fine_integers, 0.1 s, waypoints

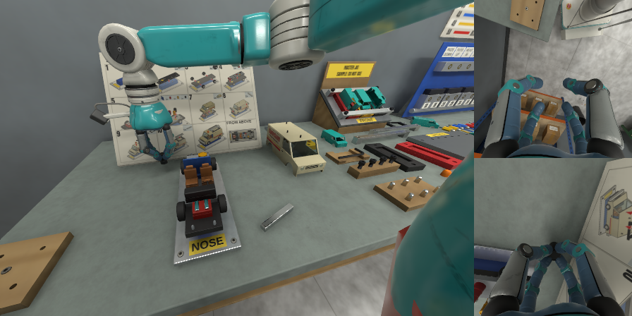R 523 -136 50, 0 -1 -100, 50 -87 0, 10, tips 0 -10 121, 13 0 123, 0 14 122, -10 0 122. L 354 279 239, 0 0 -100, -78 -62 0, 44, tips 0 29 123, 29 0 123, 0 -28 123, -29 0 123. Base. Head -41 32. Camera 145 -58 250, 64 -55 -53, -65 -76 0
52349,-13571,4978,30320,8050,-41,1047,0,-1011,12141,1345,0,12272,0,1376,12243,-1034,0,12236,35371,27903,23887,-28272,13599,-7,4377,0,2877,12315,2884,0,12297,0,-2840,12302,-2870,0,12318,0,0,0,-7070,5572

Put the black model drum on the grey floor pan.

50114,-14596,8630,29550,10679,64,41,0,1789,9842,-2709,0,8151,0,-2705,8193,2857,0,8247,35382,27973,23899,-28298,13642,17,4465,0,2885,12313,2918,0,12342,0,-2943,12352,-2922,0,12344,-75,-8,14,-7066,5572
